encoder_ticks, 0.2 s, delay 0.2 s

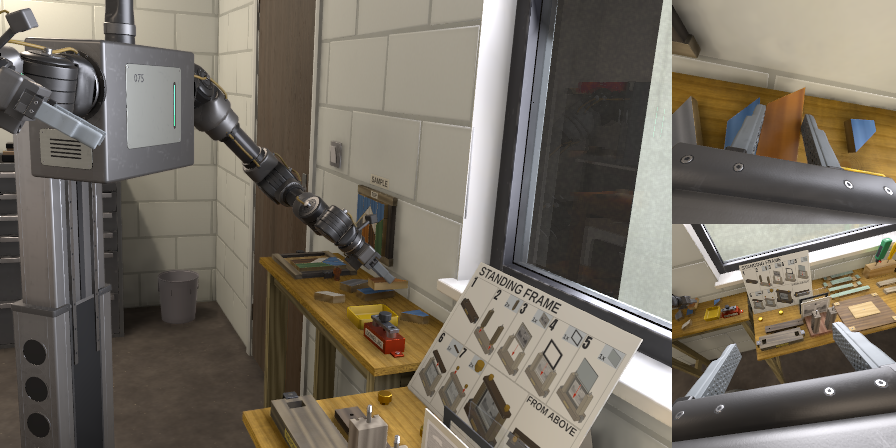R joints 80 123 -67 127 -35 29 -96, 350 -510 481, 75 44 -50, 54 -84 6, 110. L joints 29 41 -58 97 5 -78 -95, 587 373 77, 60 41 -68, 57 -82 0, 44. Torso joints 911. Base. Camera 871 -1220 558, -25 94 -21, 96 27 5
2957,3446,1284,3493,1647,2381,959,110,2379,2514,1391,3155,2108,1162,963,44,911,0,0,2048

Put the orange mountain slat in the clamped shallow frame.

2956,3445,1286,3491,1646,2382,959,110,2264,2675,1407,3313,2148,1172,1003,34,910,0,0,2048
